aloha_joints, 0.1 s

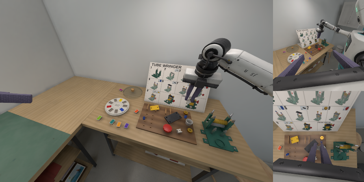R joints 88 38 -70 87 -104 104 65, 562 -236 170, 20 -7 -98, -33 -94 -1, 17. L joints -29 56 83 127 -39 91 -12, 261 299 341, 44 -82 -38, -80 -54 25, 128. Torso joints 304. Base. Camera 157 9 489, 81 9 -58, 11 -99 0
[-0.504, 0.984, 1.450, 2.220, -0.676, 1.580, -0.212, 1.00, 1.534, 0.665, -1.216, 1.521, -1.820, 1.809, 1.126, 0.13, 0.304, 0.000, 0.000, 0.000]

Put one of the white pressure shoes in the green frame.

[-0.505, 0.984, 1.450, 2.221, -0.677, 1.580, -0.212, 1.00, 1.542, 0.801, -1.185, 1.592, -1.791, 1.826, 1.034, 0.00, 0.304, 0.000, 0.000, 0.000]
